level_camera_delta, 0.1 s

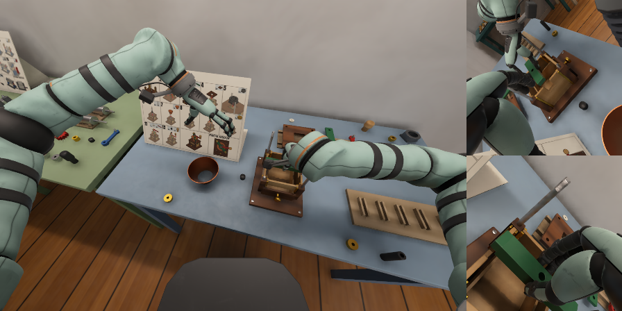R 159 401 264, 0 100 0, 24 0 97, 18, tips 13 29 105, 19 59 107, 3 59 107. L -72 312 325, 1 100 0, -95 0 33, 81, tips 13 27 93, 17 -105 94, 3 -106 95. Base. Head 0 43. Camera 515, 0 80 60, 100 0 0

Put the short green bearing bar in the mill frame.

R500502500500499500485t500509498i500497499m500495499 L500500500t500500500m500500500 B500500500
